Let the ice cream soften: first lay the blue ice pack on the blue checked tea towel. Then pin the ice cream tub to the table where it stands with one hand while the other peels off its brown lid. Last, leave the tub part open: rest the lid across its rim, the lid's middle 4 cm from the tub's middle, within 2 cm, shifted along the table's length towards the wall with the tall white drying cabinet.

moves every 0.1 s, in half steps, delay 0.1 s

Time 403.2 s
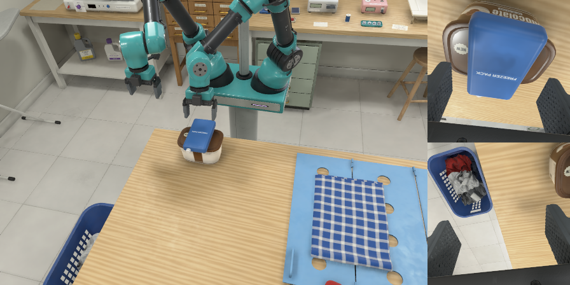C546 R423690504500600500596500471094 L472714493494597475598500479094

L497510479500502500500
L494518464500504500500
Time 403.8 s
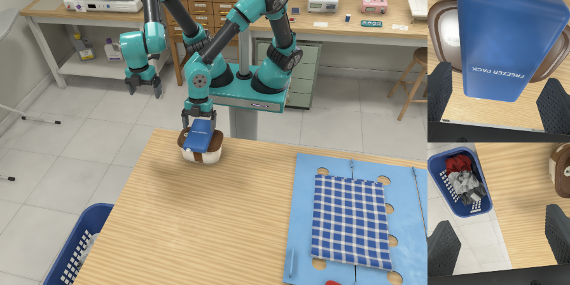C546 R423690504500600500596500471094 L470721483493597475597500476094

L499526493
L499524496
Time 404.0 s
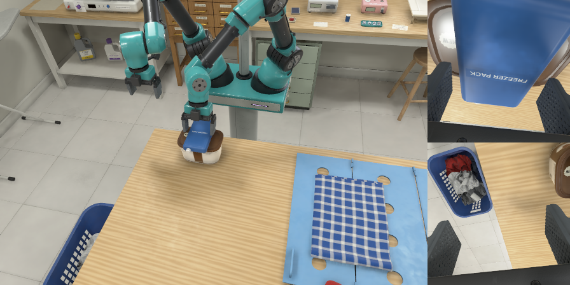C546 R423690504500600500596500471094 L470724482494597475597500476094

L499524496
L499522496
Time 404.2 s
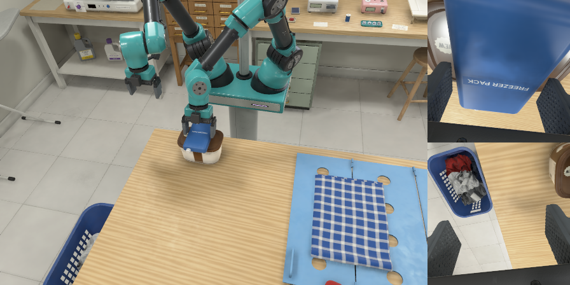C546 R423690504500600500596500471094 L470726481494597475597500476094

L499518496
L499510499
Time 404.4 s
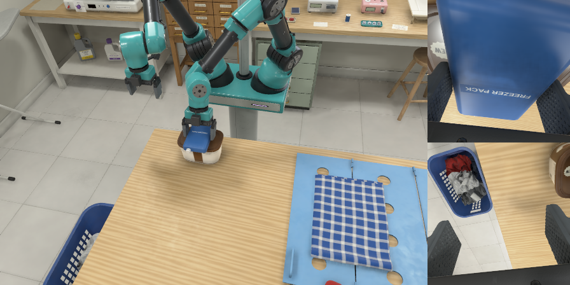C546 R423690504500600500596500471094 L470728481494597475597500476094

L500504500
hold
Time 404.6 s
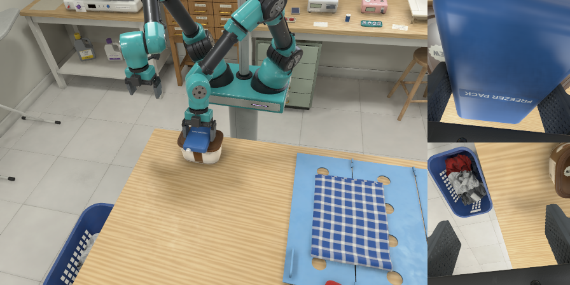C546 R423690504500600500596500471094 L470729481493597475597500476094

hold
L500500500500500500476
hold
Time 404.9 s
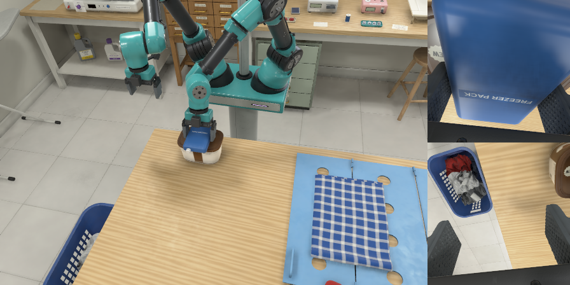C546 R423690504500600500596500471094 L470729481493597475597500476094

hold
hold
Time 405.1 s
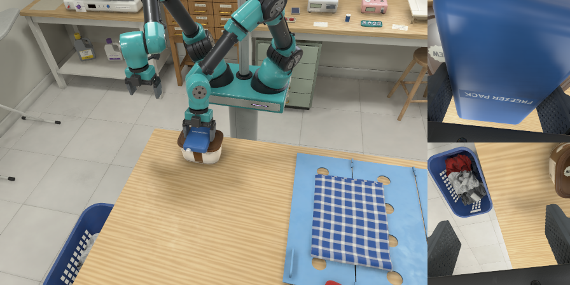C546 R423690504500600500596500471094 L470729481493597475597500476090

L501496501
L504484504
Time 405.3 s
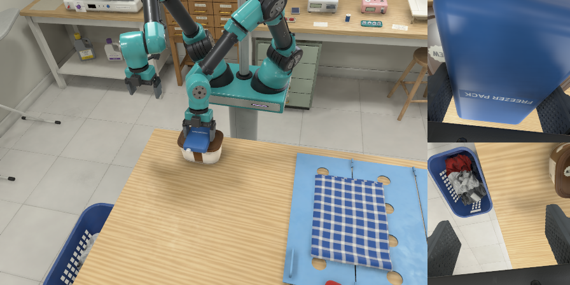C546 R423690504500600500596500471094 L470729481493597475597500476090

L508468506
L528456495
